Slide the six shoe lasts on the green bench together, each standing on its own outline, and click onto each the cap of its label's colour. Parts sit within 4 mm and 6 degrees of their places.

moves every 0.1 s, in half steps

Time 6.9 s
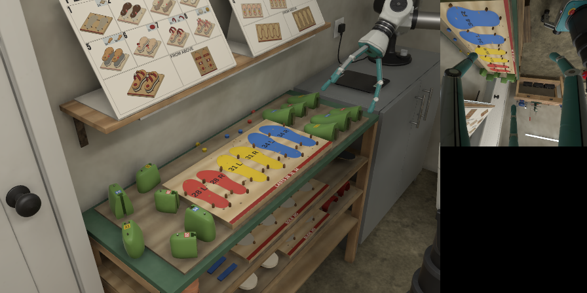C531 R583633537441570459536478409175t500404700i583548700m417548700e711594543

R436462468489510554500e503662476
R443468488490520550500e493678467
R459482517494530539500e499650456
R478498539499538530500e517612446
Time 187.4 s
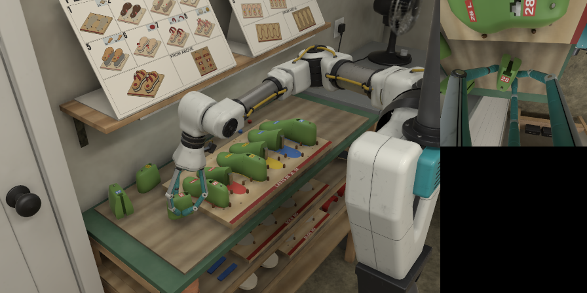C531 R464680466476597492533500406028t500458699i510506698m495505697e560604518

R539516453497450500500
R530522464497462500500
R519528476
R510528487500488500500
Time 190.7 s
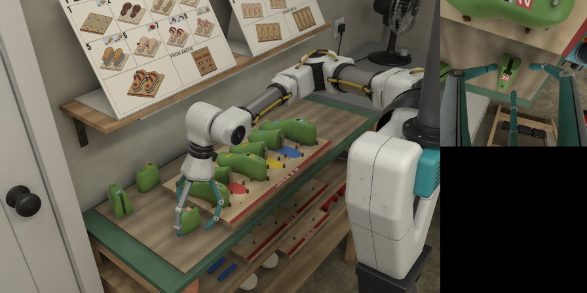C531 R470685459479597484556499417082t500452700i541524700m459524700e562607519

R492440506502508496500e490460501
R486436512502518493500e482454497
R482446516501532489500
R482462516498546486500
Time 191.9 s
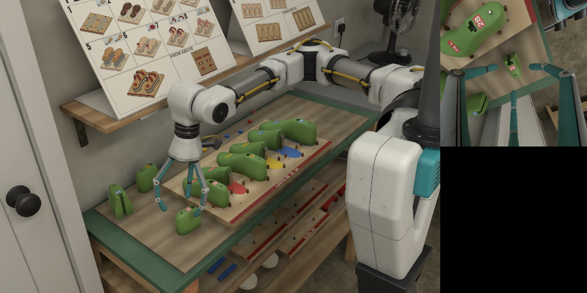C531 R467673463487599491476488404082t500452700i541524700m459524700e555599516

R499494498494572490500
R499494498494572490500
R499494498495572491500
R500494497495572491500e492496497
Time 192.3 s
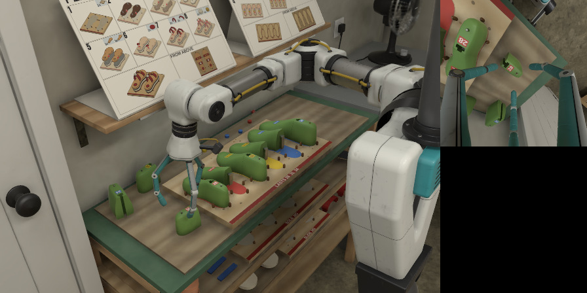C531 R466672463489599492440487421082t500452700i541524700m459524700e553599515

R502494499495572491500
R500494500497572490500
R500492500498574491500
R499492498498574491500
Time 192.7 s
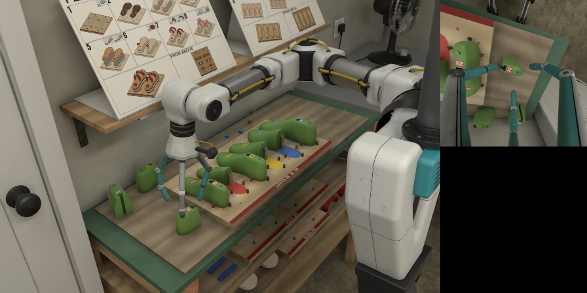C531 R467671464492599494413490451082t500452700i541524700m459524700e552598514

R499492498498574491500
R499494498496572493500
R499494498499572493500e495494497
R499494498499572493500
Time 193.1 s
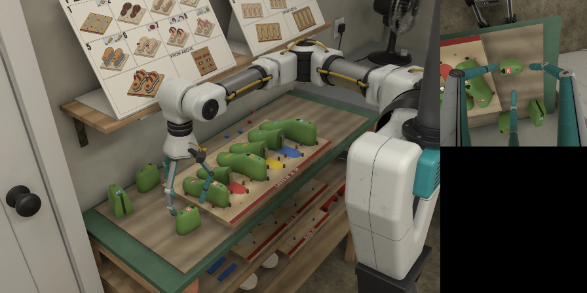C531 R467671464494600495401494490082t500452700i541524700m459524700e550598513

R497494500499574493500
R496496501500574494500
R496496501502574493500
R496496501502572493500
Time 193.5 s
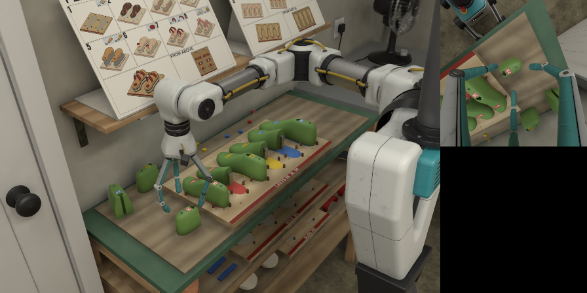C531 R466670464496600497403497525082t500452700i541524700m459524700e548597512

R497498500502572493500e488494492
R496500501503568495500
R497506500502558496500
R497510497503546497500
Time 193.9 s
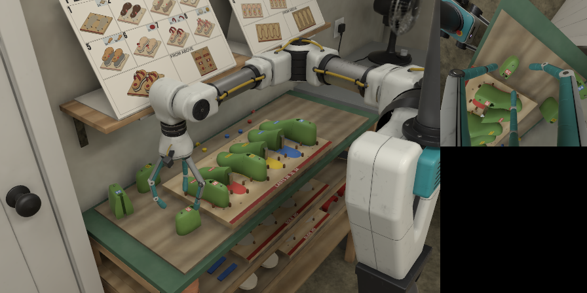C531 R466670465499600499423500563082t500452700i541524700m459524700e546596511

R499514498502530499500
R499512498502518499500
hold
hold
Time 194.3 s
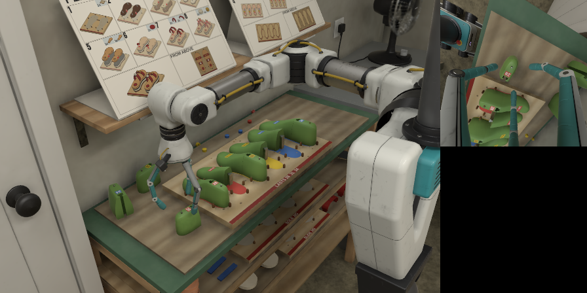C531 R466672465500600500432500573082t500452700i541524700m459524700e545598510

hold
hold
R500504497
R499512498
R499526498
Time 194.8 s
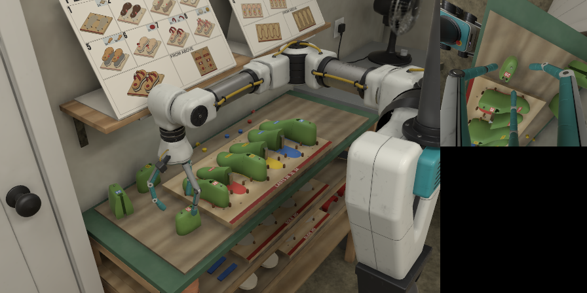C531 R465674465500600500432500574082t500452700i541524700m459524700e545598510

R496538498
R497550497
R497554497
R500550497
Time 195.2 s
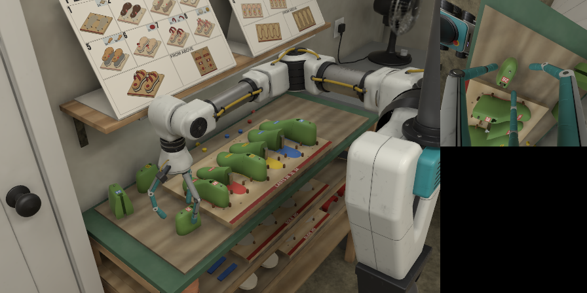C531 R465682465500600500432500574082t500452700i541524700m459524700e545602510

R500542497
R500528497
R500518497
hold
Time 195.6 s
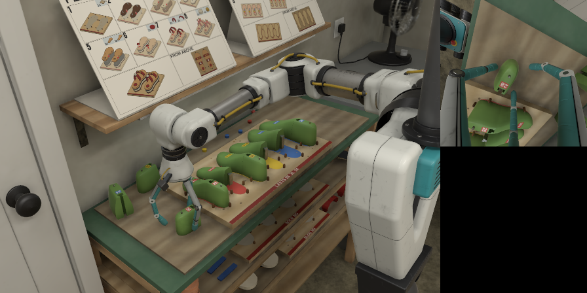C531 R465687465500600500432500574082t500452700i541524700m459524700e545606509

hold
hold
Rt500503500i498499500m502498500
Rt500505500i496497500m504497500
Rt500505500
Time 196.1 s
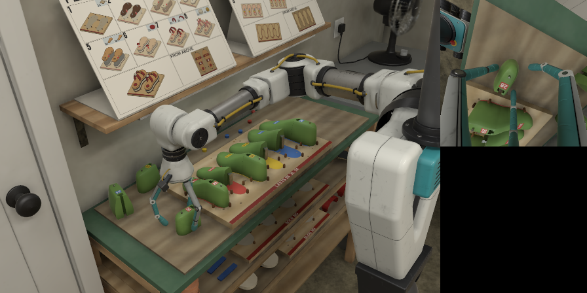C531 R465687465500600500432500574075t500456700i538522700m462522700e545606509

Rt500505500i496497500m505498500
Rt500505500i495498500m505498500
Rt500505500i495498500m505497500
Rt500499500i495498500m504497500
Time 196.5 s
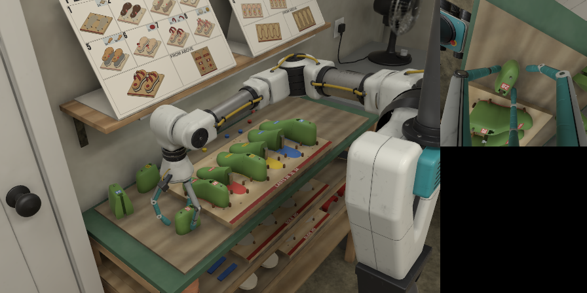C531 R465687465500600500432500574065t500461700i534520700m467520700e545606509

Ri496497500m504497500
Ri496497500m505497500
Ri496497500m505497500
Ri495497500m505497500
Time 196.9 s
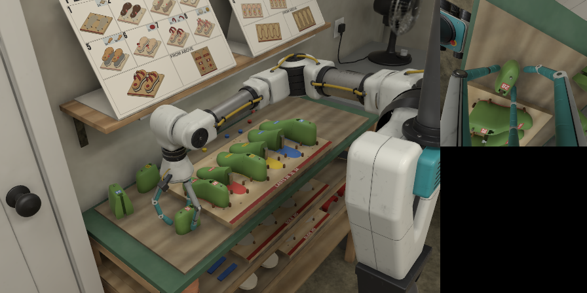C531 R465687465500600500432500574059t500458700i529516700m472516700e545606509

Ri495497500m505497500
Ri495497500m505497500
Ri495497500m505497500
Ri495497500m505497500
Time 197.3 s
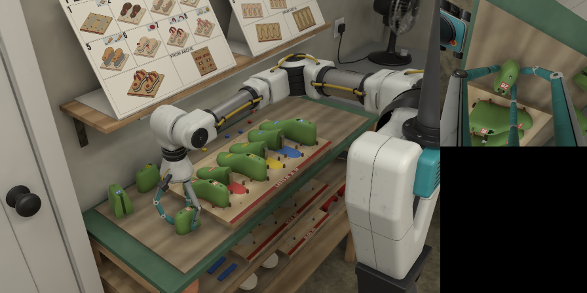C531 R465687465500600500432500574050t500458700i523513700m477513700e545606509

Ri495497500m505497500
Ri495497500m505497500
Ri495498500m501499500
Ri495498500
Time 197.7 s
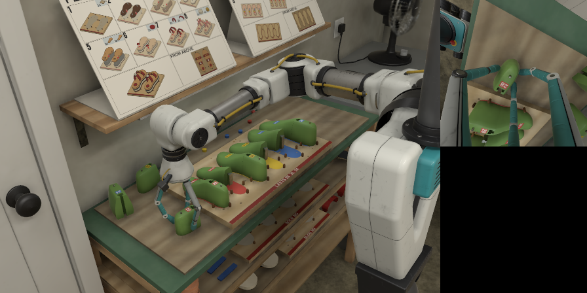C531 R465687465500600500432500574042t500458700i516510700m481511700e545606509

Ri495497500m499500499
Rt500507499i494495497m509494497
Rt500514497i487491494m517490494
Rt500519496i482488491m522487492
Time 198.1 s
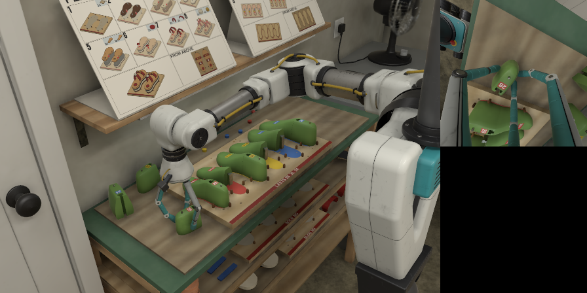C531 R465687465500600500432500574035t500459699i512509699m487509698e545606509

Rt500519496i485487493m515489494
Ri488486494m508489496
Rt500517497i489485494m505488496
Ri490484494
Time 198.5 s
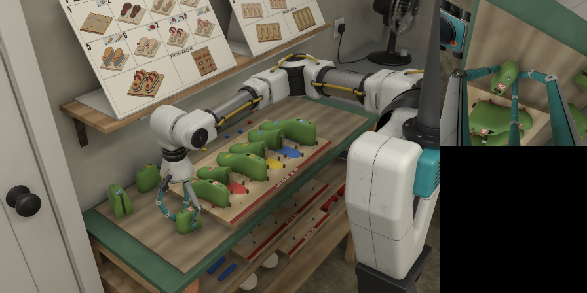C531 R465687465500600500432500574030t500459699i509509698m492508697e545606509

hold
Ri492484494m506487496
R500494497i493483495m505487497
R500490497
R500480497e500484503
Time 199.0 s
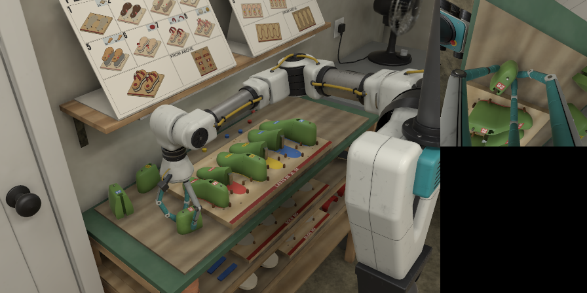C531 R465687465500600500432500574030t500458699i509507698m491507697e545606509

R500472497i494484495m504488497
R500466497
R500464497i495483495m503488497
R500468497
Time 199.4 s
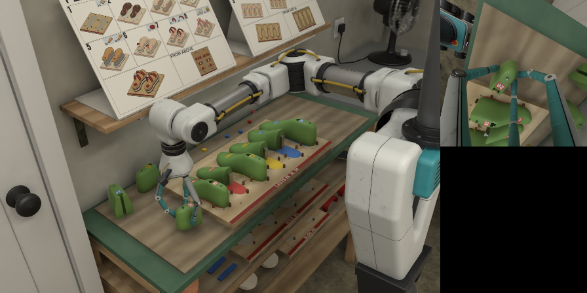C531 R465682465500600500432500574030t500458699i509506698m491506697e545603510

R500476497i495484495m502488497
hold
Ri495485495m501487497
hold
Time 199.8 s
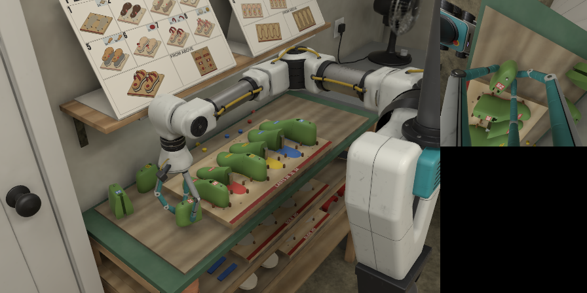C531 R465680465500600500432500574030t500457699i509506698m491506697e545601510

hold
R504488502500494500500
R510478505500486500500
R520458512500472500500
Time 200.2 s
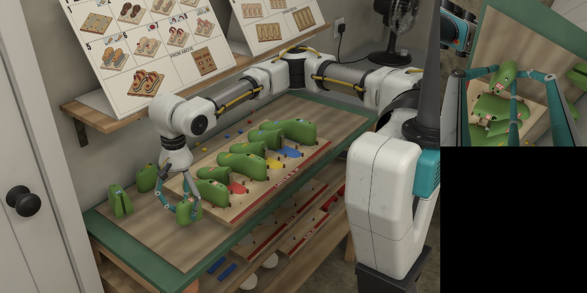C531 R465678466500600500430500572031t500457699i509506697m490506697e546601510

R530442519501458502500
R540428526503444500500
R546422529503432500500
R547428528502426499500e546458526
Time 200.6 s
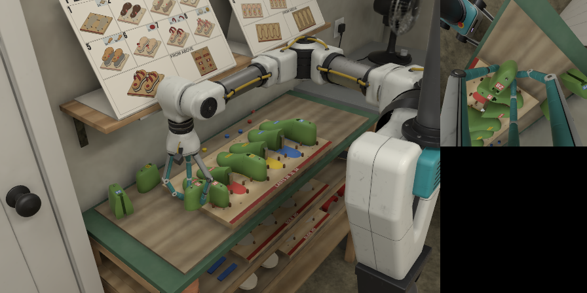C531 R471669470499600501414499550031t500457699i509506697m490505697e552595514

R545444525502424499500e548466525
R539462522502424499500
R537476516502424499500
R534484516503424497500
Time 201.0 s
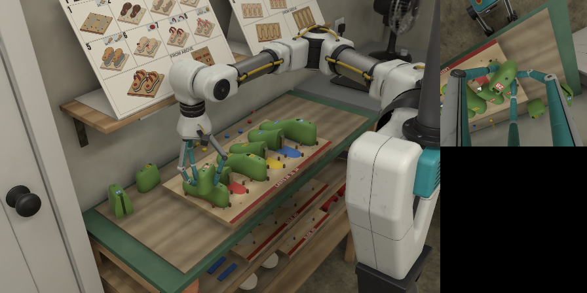C531 R478662474498600501401498510031t500457699i509506697m490505697e559591518

R533488514503424497500
R534488513503424497500
R534488513503424497500
R534488513504424499500e540492516
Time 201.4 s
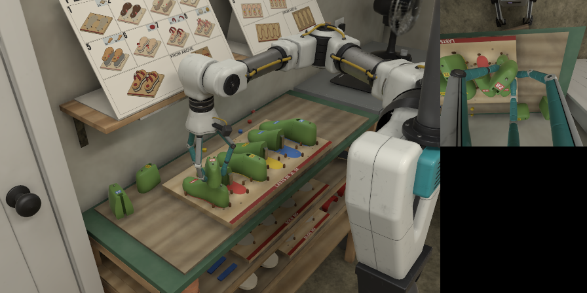C531 R483660477499600502405499469031t500457699i509506697m490505697e564591520

R534488513504426499500
R532490512503426497500
R532492512503428497500
R528494511502434499500
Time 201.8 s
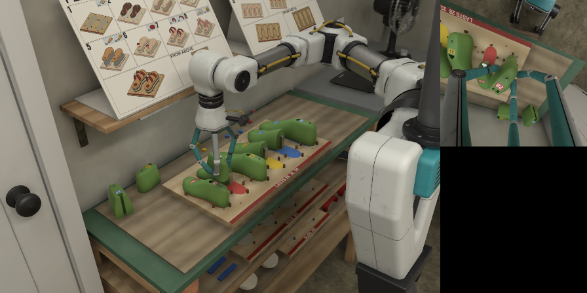C531 R488659479498600503422501437031t500457699i509506697m490505697e569590522

R525498508502446499500
R517502504502462499500
R510504499502476499500
R504504499
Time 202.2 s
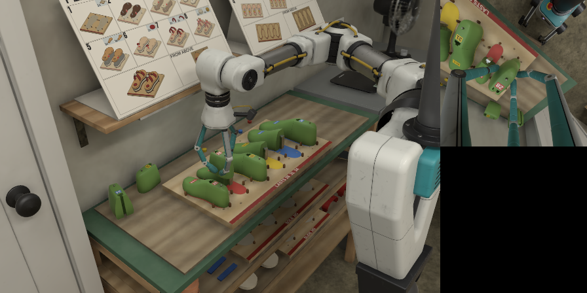C531 R491659481498600503444501417031t500457699i509506697m490505697e572591524

hold
hold
hold
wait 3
R504500502
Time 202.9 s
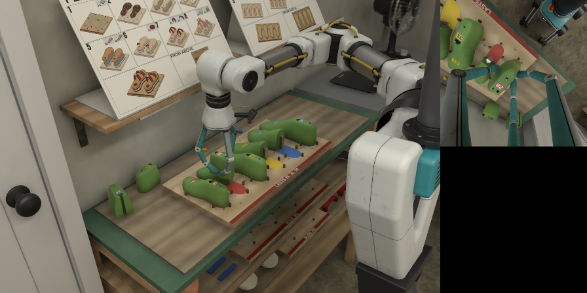C531 R492660481498600503446502416031t500457699i509506697m490505697e573591524

R509504508
R521514519501500502500
R532520528
R540528537501498502500
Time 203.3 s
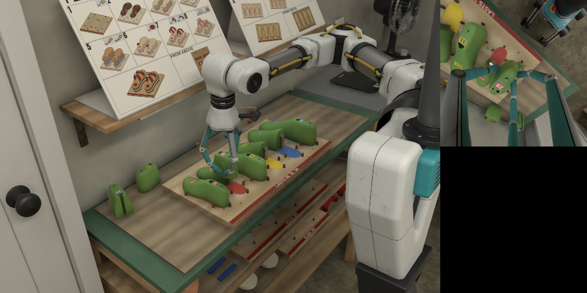C531 R495662485497600504447502416031t500457699i509506697m490505697e576592525

R542532543
R538534539e556514510
R529532531503498500500
R516524518
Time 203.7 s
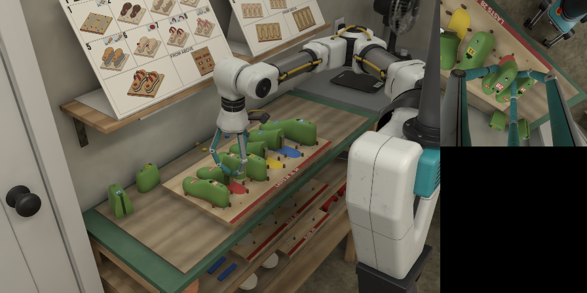C531 R500668491497600504447502415031t500457699i509506697m490505697e585595527

R505518509
R498514504
R498512501
R499510498
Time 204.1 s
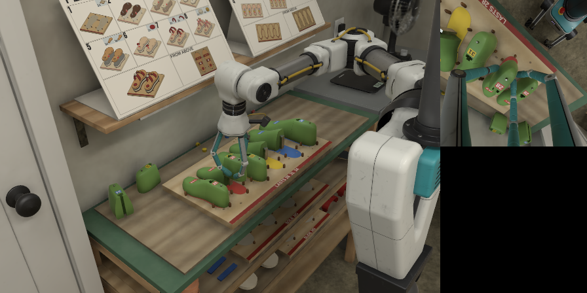C531 R501671492497600505448502415031t500457699i509506697m490505697e586596527

R499506498
R499504498
hold
R500502497
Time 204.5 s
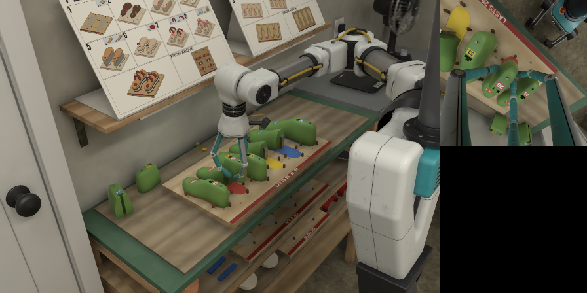C531 R500671493497600505448503415031t500457699i509506697m490506697e586597527

hold
hold
R499498498
R499494498
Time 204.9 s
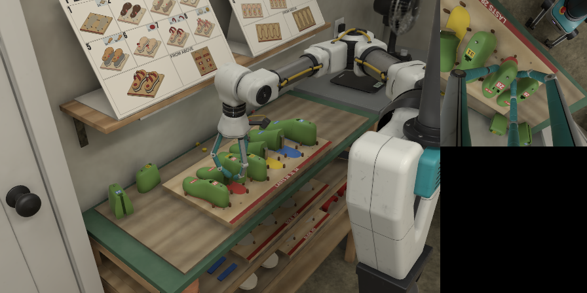C531 R501672492497600505448503415031t500457699i509506697m490505697e586597527

hold
R500494500
R503496500
hold
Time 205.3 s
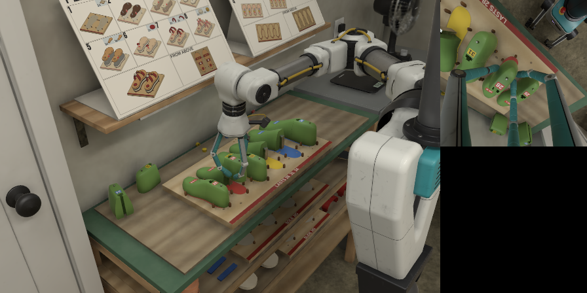C531 R501671493497600505448502415031t500457699i509506697m490505697e586597527

hold
R499498496
R498498494
R496498493
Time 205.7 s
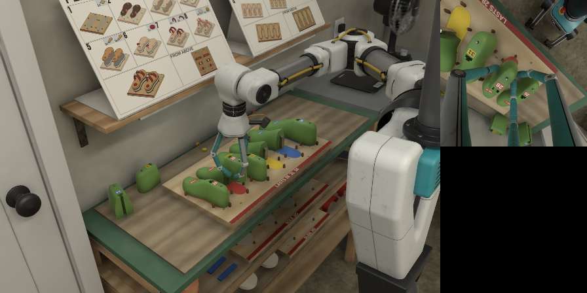C531 R501671493497600505448502415031t500457699i509506697m490505697e586597527

hold
R496496493
R499498496
R500498497
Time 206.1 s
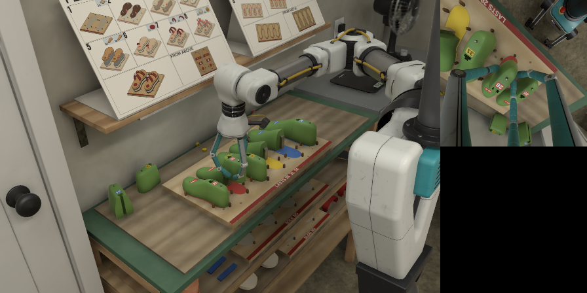C531 R500671492497600505448502415031t500457699i509506697m490505697e586597527

R503498500
hold
Rt501521496i496486496m501488497
R500498497
R500500497
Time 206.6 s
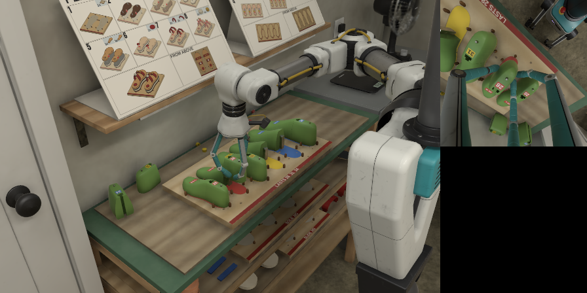C531 R500672493497600505448502415031t500457699i509506697m490505697e586597527

hold
hold
hold
R500502497
R500504497
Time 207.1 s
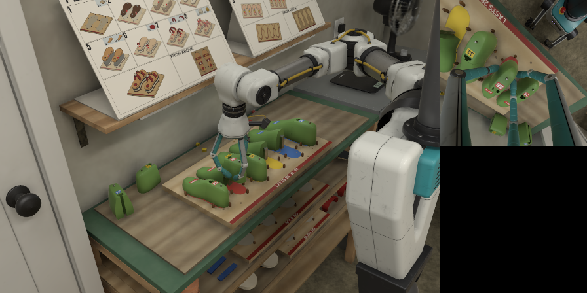C531 R500672493497600505448502415031t500457699i509506697m490505697e586597527

R500514497
R500520497
R502530496
R502536496
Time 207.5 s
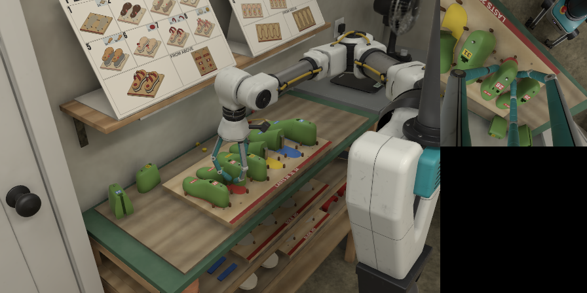C531 R500675493497600505448502415031t500457699i509506697m490505697e586599527

R502536496
R502530496
R500520497
R500514497t500516497i496492497m502493498
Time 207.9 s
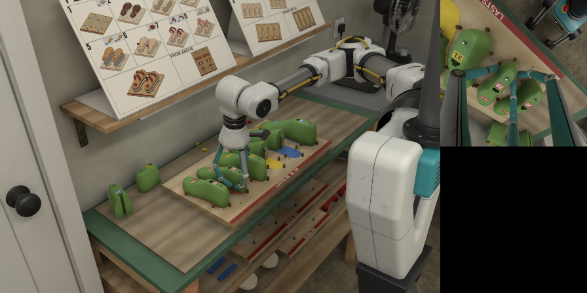C531 R501680492497600505448502415031t500457699i509506697m489505697e586602526

R500506497t500505499i499496499m501497499
Rt500499500i501500500m499500500
Rt500498500i502500500m499500500
Rt500498500i503500500m498501500
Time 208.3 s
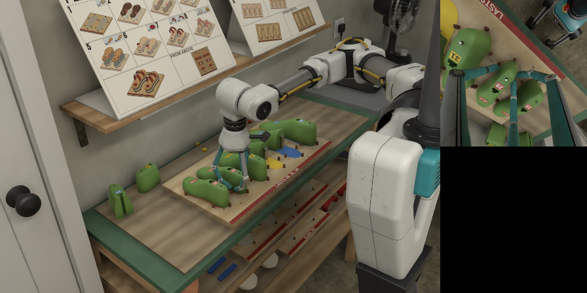C531 R501682492497600505448502415034t500454699i510507697m489506697e586603526

Rt500498500i503501500m497501500
Rt500495501i508503501m492504501
Rt500490501i518510502m482510502
Rt500487501i526514502m474515502
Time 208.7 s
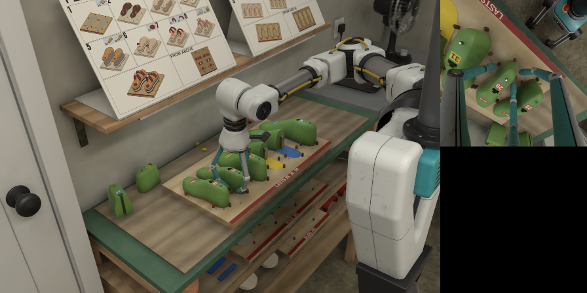C531 R501682492497600505448502415059t500446700i523513699m476513699e586603526

Rt500492500i522513501
Rt500498500m488507500
Rt500502500i505503500m495504500
Rt500504500m496504500
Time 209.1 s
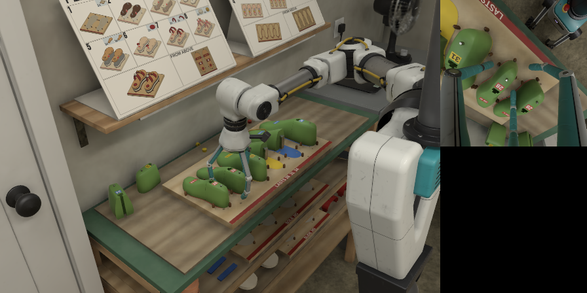C531 R501682492497600505448502415087t500442700i540523700m460522700e586603526

Rt500504500
Rt500505500
Rt500504500m498503500
Rt500504500
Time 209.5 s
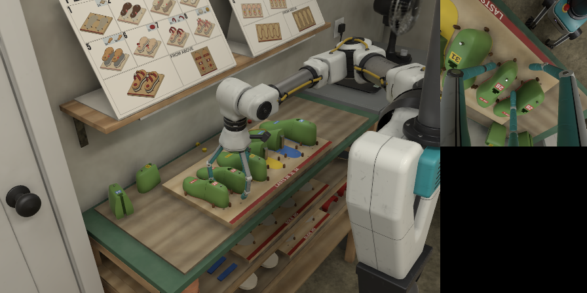C531 R501682492497600505448502415085t500448700i540524700m458523700e586603526

Rt500504500m499503500
Rt500504500
Rm499504500
hold
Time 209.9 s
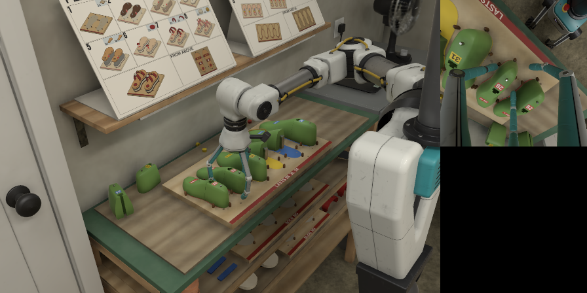C531 R501682492496600505447502415082t500452700i540524700m458523700e586603526

hold
R500498497
R502498499
hold
R501498502
R501498502m500502500
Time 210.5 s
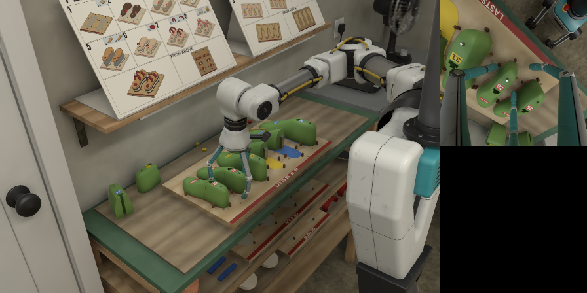C531 R501682493497600505448502415083t500452700i540524700m458525700e587603526

R501498502m500502500
R503498503
Rm500501500
R504498502m500498500
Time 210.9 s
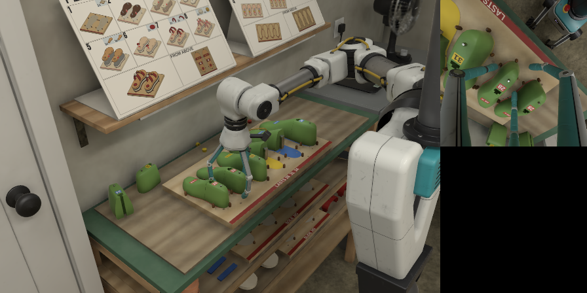C531 R501682493497600505448502415083t500452700i540524700m458526700e587603526

hold
hold
Rm501499500
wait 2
R500492497
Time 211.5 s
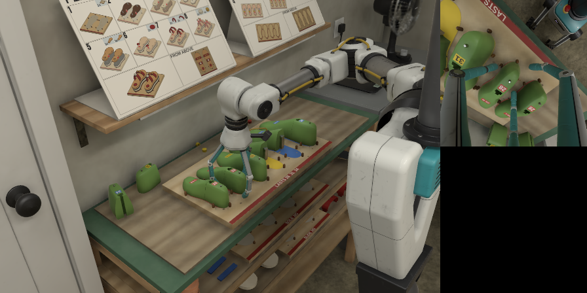C531 R502682494497600505448502415082t500452700i540524700m459524700e588602527

R500486497
R500470497
R500452494500502500500
R505434485505506503500e505464503
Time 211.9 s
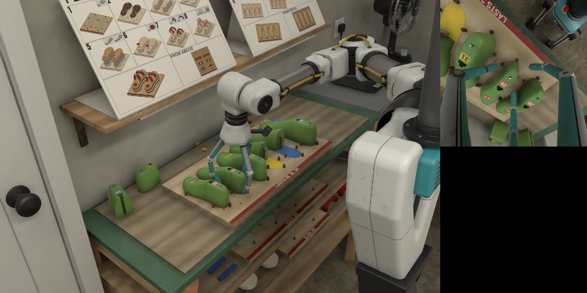C531 R502677494497600505447502415082t500452700i540524700m459524700e588601527

R509422474511510507500t500498500i503502500m498501500
R500426460518516511500t500494500i506503500m495503500
R483438452520520514500
R449460449519520516500
